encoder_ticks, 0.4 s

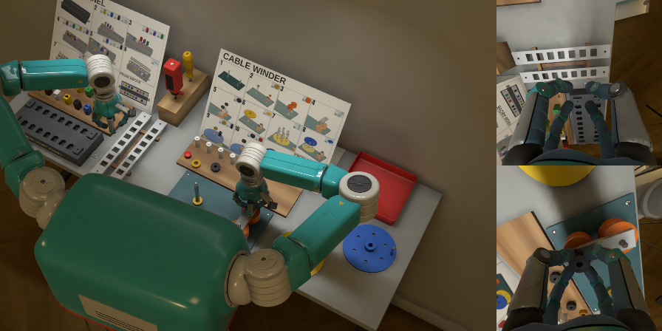R joints 78 43 -80 115 81 -82 -17, 368 -116 82, -1 0 -100, -27 96 0, 24, tips 0 -18 122, 18 0 122, 0 19 122, -19 0 122. L joints 89 80 -86 116 -80 79 -95, 409 325 185, -1 0 -100, -84 -54 1, 28, tips 0 21 123, 21 0 123, 0 -21 123, -21 0 123. Torso joints 444. Base. Camera -544 -460 1675, 53 21 -82, 37 -93 1
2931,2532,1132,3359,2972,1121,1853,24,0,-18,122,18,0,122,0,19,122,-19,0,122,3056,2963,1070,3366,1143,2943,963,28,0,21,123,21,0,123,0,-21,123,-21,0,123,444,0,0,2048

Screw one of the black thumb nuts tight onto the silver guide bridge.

2900,2526,1165,3356,2956,1092,2426,9,0,-8,118,5,0,116,0,5,116,-6,0,116,3055,2962,1070,3366,1142,2942,963,28,0,20,123,21,0,123,0,-21,123,-21,0,123,444,0,0,2048
